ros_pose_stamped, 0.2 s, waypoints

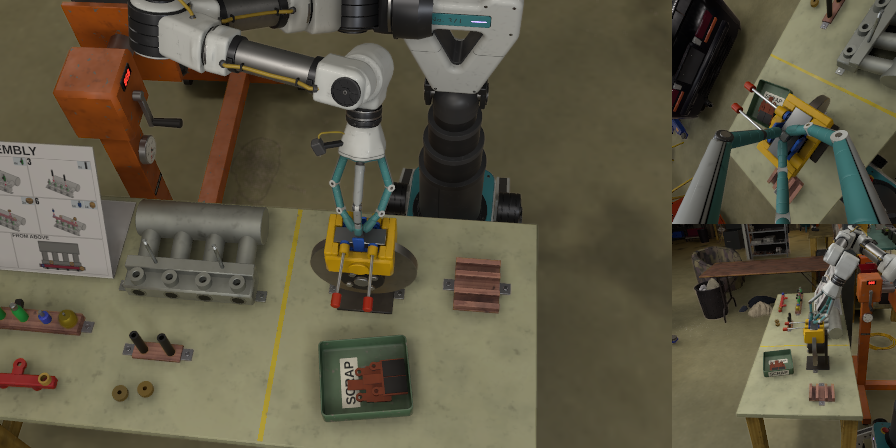R 455 -139 1033, 49 -1 -87, -87 -6 -49, 10, tips 0 -10 198, 11 4 199, -11 4 198. Camera 1211 54 2319, -50 -16 -85, -17 98 -8
pose: {position: {x: 0.4548, y: -0.1386, z: 1.0327}, orientation: {x: -0.705, y: 0.663, z: -0.189, w: 0.169}}
gripper: {position: 0.0102}
thumb: {thumb_x: 0.0000, thumb_y: -0.0105, thumb_z: 0.1983}
index: {index_x: 0.0111, index_y: 0.0042, index_z: 0.1988}
middle: {middle_x: -0.0114, middle_y: 0.0040, middle_z: 0.1981}

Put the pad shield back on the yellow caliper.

pose: {position: {x: 0.4551, y: -0.1386, z: 1.0324}, orientation: {x: -0.703, y: 0.661, z: -0.196, w: 0.173}}
gripper: {position: 0.0000}
thumb: {thumb_x: 0.0000, thumb_y: -0.0053, thumb_z: 0.1972}
index: {index_x: -0.0056, index_y: -0.0006, index_z: 0.1936}
middle: {middle_x: 0.0050, middle_y: 0.0032, middle_z: 0.1936}
